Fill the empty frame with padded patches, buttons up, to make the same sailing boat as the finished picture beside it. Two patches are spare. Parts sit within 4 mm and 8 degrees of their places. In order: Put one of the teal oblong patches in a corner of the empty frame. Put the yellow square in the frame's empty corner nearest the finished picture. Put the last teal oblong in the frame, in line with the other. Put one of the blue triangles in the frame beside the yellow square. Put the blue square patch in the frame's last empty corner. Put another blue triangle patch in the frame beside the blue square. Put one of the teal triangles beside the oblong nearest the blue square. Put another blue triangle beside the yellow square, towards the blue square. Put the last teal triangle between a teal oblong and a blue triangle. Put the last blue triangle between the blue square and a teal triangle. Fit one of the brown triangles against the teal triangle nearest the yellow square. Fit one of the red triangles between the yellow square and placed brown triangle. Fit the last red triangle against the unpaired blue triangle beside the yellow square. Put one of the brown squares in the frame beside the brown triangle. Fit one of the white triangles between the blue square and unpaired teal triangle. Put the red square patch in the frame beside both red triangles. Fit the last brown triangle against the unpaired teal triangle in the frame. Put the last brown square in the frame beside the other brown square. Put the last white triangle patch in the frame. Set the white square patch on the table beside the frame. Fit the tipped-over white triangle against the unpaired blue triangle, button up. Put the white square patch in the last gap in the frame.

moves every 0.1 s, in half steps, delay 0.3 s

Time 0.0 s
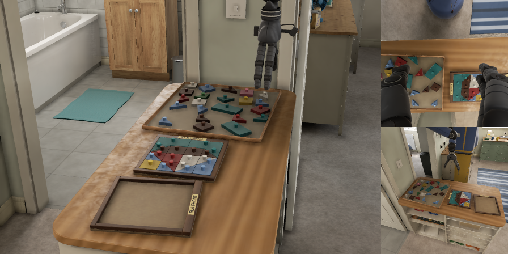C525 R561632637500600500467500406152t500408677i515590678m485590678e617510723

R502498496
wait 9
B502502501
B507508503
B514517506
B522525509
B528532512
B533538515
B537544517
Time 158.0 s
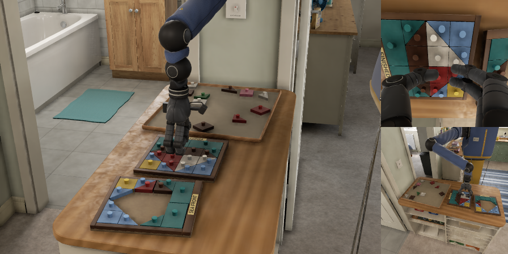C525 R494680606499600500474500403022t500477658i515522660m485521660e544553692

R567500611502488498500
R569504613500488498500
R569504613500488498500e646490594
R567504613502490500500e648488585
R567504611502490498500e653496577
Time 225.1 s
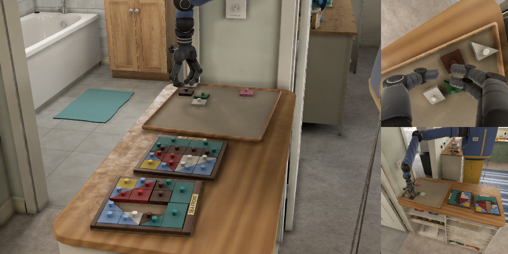C525 R493682752499600499570501572022t500477659i515522660m485522660e588546726

R498506496
hold
hold
hold
hold
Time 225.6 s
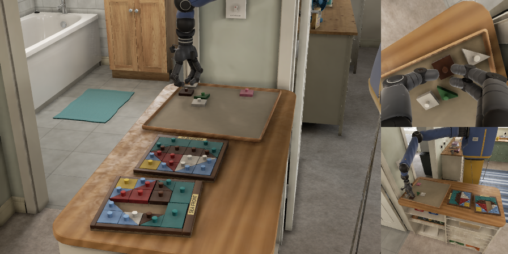C525 R493683756499600500571501571022t500477659i515522660m485522660e588547726

hold
R498504496
hold
hold
hold
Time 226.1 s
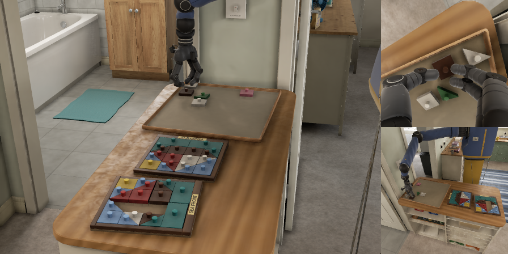C525 R493683756499600500571501571022t500477659i515522660m485522660e588547726

R498510494t500505500i500495500m500495500e496528500
R498520492
R498528494i500495500m500495500
R496528498t500503500i500495500m500495500
R498528498t500503500i500495500m500495500
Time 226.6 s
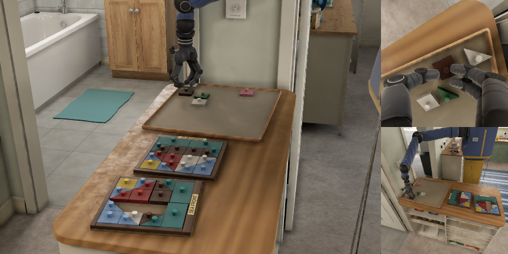C525 R493685755499600500570501571015t500481659i515518660m485519660e588549726

R498518496t500504500i500495500m500495500
Rt500504500i500495500m500495500
Rt500504500i500495500m500495500
R498506496t500499500i500501500m500495500
Rt500501498i500499499m500500499
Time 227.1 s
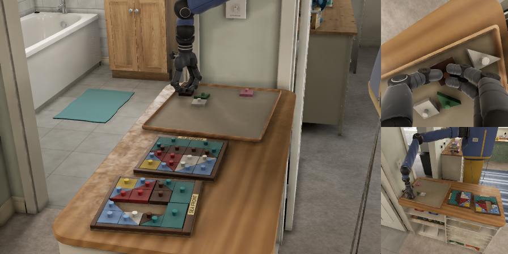C525 R493690755499600500571501571004t500485659i515512660m485512660e587552725

Ri500498499m500500499
Rt500503498i500497499m500500499
hold
Rm500499500
R498502496
R498494496
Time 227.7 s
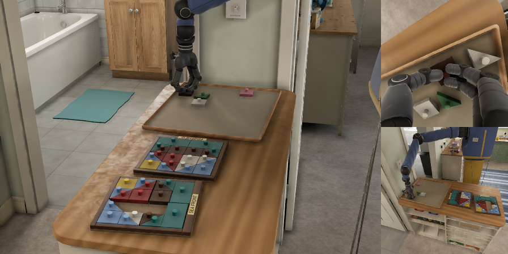C525 R493690755499600500571501571002t500486658i515511660m485510659e586552725

R498484496
R498472494
R499466488500502498500
R497466470500506498500
R494472446500510500500
R492482416500514500500
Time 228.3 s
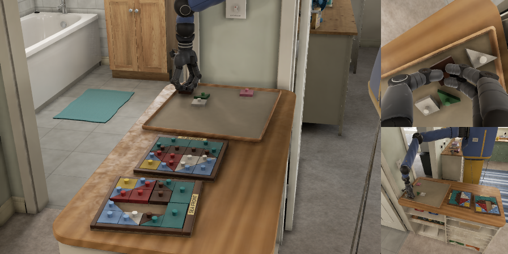C525 R493686755499600500571501571002t500486658i515511660m485510660e588550726

R489490391498520498500
R487498373498524498500
R486504363498526498500e488510495
R484506361498526498500e480508491
R484504361498526498500e478512491
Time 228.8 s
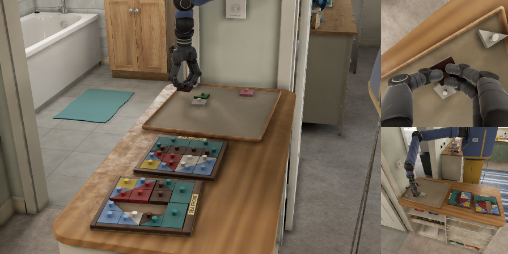C525 R491679734499600501580500560002t500486658i515511660m485510660e590547727

R486504361498526500500e482516491
R486504361498526500500e478518489
R488504361498526498500e471516483
R486502361498526498500e465518480
R486502361498526500500e463516478
